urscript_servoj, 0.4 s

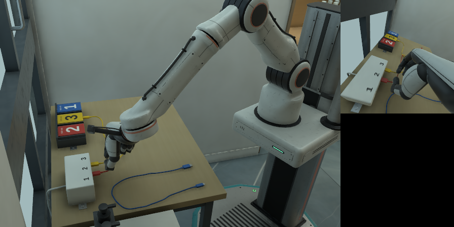R joints 3 42 90 -69 75 127, 671 -197 71, 22 -16 -96, -46 -88 4, 5, tips 25 47 155, 25 85 157, 9 61 105, -14 58 91, -30 55 84. Torso joints 526. Base. Camera 1055 572 773, -55 -66 -52, -78 62 4
servoj([0.0481, 0.7261, 1.5709, -1.2020, 1.3119, 2.2152])
rq_move(246)
set_thumb([0.025, 0.047, 0.155])
set_index([0.025, 0.085, 0.157])
set_middle([0.009, 0.061, 0.105])
set_ring([-0.014, 0.058, 0.091])
set_little([-0.030, 0.055, 0.084])
set_torso([0.526])
set_base([0.000, 0.000, 0.0000])

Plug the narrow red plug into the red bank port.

servoj([0.1882, 0.7106, 1.5744, -1.1380, 1.5277, 2.3207])
rq_move(248)
set_thumb([0.024, 0.049, 0.155])
set_middle([0.009, 0.061, 0.106])
set_ring([-0.014, 0.057, 0.094])
set_little([-0.029, 0.056, 0.084])
